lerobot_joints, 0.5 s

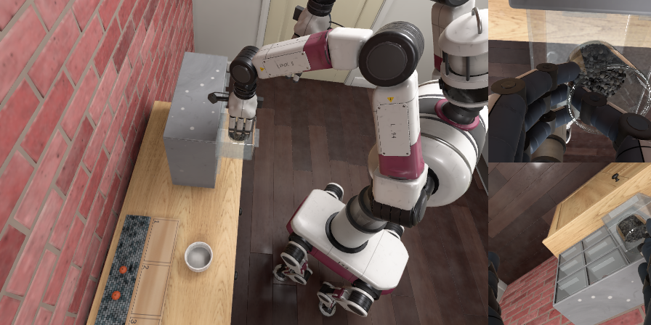R joints 154 -6 50 68 -18 -89 -41, 458 48 501, 0 0 -100, 0 100 0, 126, tips 0 -75 145, 23 74 147, 0 74 147, -23 74 147. L joints 154 -11 -8 97 15 -56 110, 525 228 319, 0 1 -100, 52 -86 -1, 0, tips 0 8 144, 23 -1 144, 0 -7 147, -23 -1 144. Torso joints 242. Camera 217 742 1040, 26 -49 -84, -80 -59 9
{"right_j1.pos": 153.9, "right_j2.pos": -5.7, "right_j3.pos": 50.5, "right_j4.pos": 68.4, "right_j5.pos": -18.3, "right_j6.pos": -88.5, "right_j7.pos": -41.4, "right_grip.pos": 100, "right_thumb_x.pos": 0.0, "right_thumb_y.pos": -75.3, "right_thumb_z.pos": 145.1, "right_index_x.pos": 23.0, "right_index_y.pos": 73.6, "right_index_z.pos": 146.7, "right_middle_x.pos": 0.0, "right_middle_y.pos": 73.6, "right_middle_z.pos": 146.7, "right_ring_x.pos": -23.0, "right_ring_y.pos": 73.6, "right_ring_z.pos": 146.7, "left_j1.pos": 153.6, "left_j2.pos": -10.6, "left_j3.pos": -7.7, "left_j4.pos": 97.4, "left_j5.pos": 15.2, "left_j6.pos": -55.8, "left_j7.pos": 110.5, "left_grip.pos": 0, "left_thumb_x.pos": 0.0, "left_thumb_y.pos": 7.5, "left_thumb_z.pos": 143.5, "left_index_x.pos": 23.0, "left_index_y.pos": -0.6, "left_index_z.pos": 144.2, "left_middle_x.pos": 0.0, "left_middle_y.pos": -6.9, "left_middle_z.pos": 146.8, "left_ring_x.pos": -23.0, "left_ring_y.pos": -0.7, "left_ring_z.pos": 144.3, "t1.pos": 242.2}

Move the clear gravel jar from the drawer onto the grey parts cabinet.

{"right_j1.pos": 153.9, "right_j2.pos": -5.8, "right_j3.pos": 50.4, "right_j4.pos": 68.4, "right_j5.pos": -18.3, "right_j6.pos": -88.6, "right_j7.pos": -41.4, "right_grip.pos": 100, "right_thumb_x.pos": 0.0, "right_thumb_y.pos": -75.3, "right_thumb_z.pos": 145.1, "right_index_x.pos": 23.0, "right_index_y.pos": 73.6, "right_index_z.pos": 146.8, "right_middle_x.pos": 0.0, "right_middle_y.pos": 73.6, "right_middle_z.pos": 146.8, "right_ring_x.pos": -23.0, "right_ring_y.pos": 73.6, "right_ring_z.pos": 146.8, "left_j1.pos": 153.9, "left_j2.pos": -6.5, "left_j3.pos": -9.2, "left_j4.pos": 84.3, "left_j5.pos": 10.2, "left_j6.pos": -68.6, "left_j7.pos": 103.5, "left_grip.pos": 0, "left_thumb_x.pos": 0.0, "left_thumb_y.pos": -19.6, "left_thumb_z.pos": 125.8, "left_index_x.pos": 23.0, "left_index_y.pos": 10.1, "left_index_z.pos": 138.4, "left_middle_x.pos": 0.0, "left_middle_y.pos": 13.8, "left_middle_z.pos": 136.9, "left_ring_x.pos": -23.0, "left_ring_y.pos": 10.1, "left_ring_z.pos": 138.4, "t1.pos": 242.2}
